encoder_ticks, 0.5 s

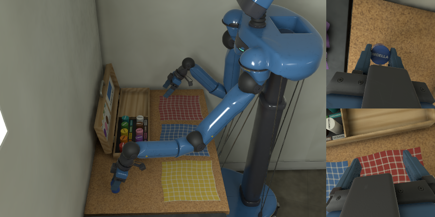R joints 9 -10 143 5 -99 -7, 436 -251 959, 57 0 -82, 0 -100 0, 94. L joints 22 39 69 8 -87 -21, 693 430 912, 38 0 -93, 0 -100 0, 39. Torso joints 650. Base. Camera 513 1513 2154, -3 -80 -60, -100 3 1
2149,1937,3677,2107,921,1974,94,2299,2493,2832,2140,1055,1812,39,650,0,0,2048

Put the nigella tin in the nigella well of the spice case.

2148,1937,3677,2107,921,1974,94,2226,2419,3025,2115,943,1892,34,651,0,0,2048
